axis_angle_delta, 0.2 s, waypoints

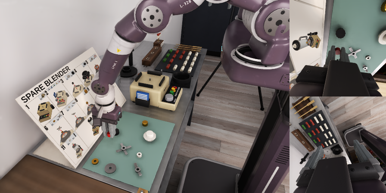R 208 -474 370, 0 -1 -100, -97 25 0, 94. L 489 298 50, 0 1 -100, -100 -3 0, 18. Base. Camera 156 784 632, 29 -76 -58, -93 -35 -1

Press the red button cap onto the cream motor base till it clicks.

right position: 0.0 -0.1 0.0; rotation: 0.87 -0.49 0.04 0.1
left position: -2.0 -5.0 1.9; rotation: -0.13 0.46 0.88 1.1; gripper: 0.0
base: 0.0 0.0 0.0
